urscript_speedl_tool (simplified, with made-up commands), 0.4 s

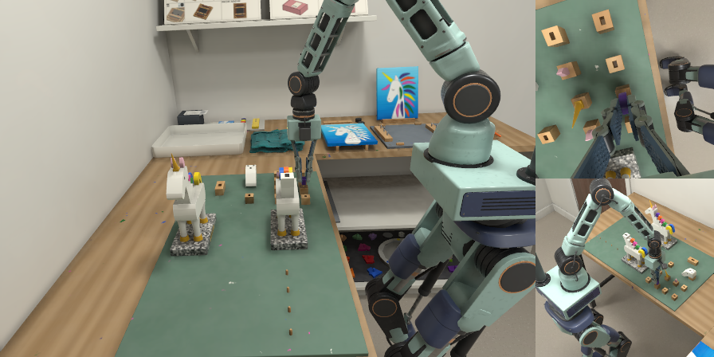R 91 470 1036, 0 100 -1, 100 0 0, 11. Base. Camera 547, -2 42 91, 100 4 0

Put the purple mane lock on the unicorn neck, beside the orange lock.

speedl(in_tool([-0.036, -0.008, -0.121, 0.01, 0.00, -0.46]), a=5)
rq_move(241)
set_base([0.000, 0.000, 0.000])
